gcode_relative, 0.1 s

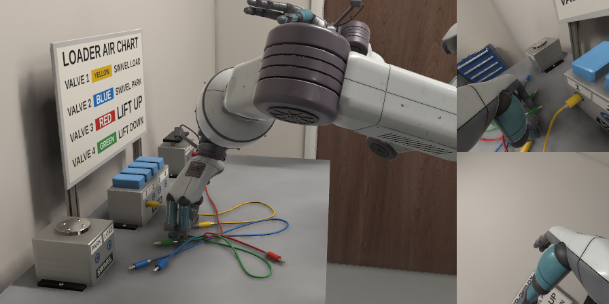R 653 -286 450, 71 70 13, 66 -71 23, 119, tips 21 -14 152, 30 130 154, 6 130 155. L 771 130 6, 9 1 -100, -14 -99 -2, 7, tips 24 -39 133, 26 -78 135, 9 -54 93. Camera 485 1062 488, 19 -94 -30, -98 -20 0

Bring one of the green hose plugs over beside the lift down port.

T2 G91 G1 X-0.8 Y-3.5 Z-0.5
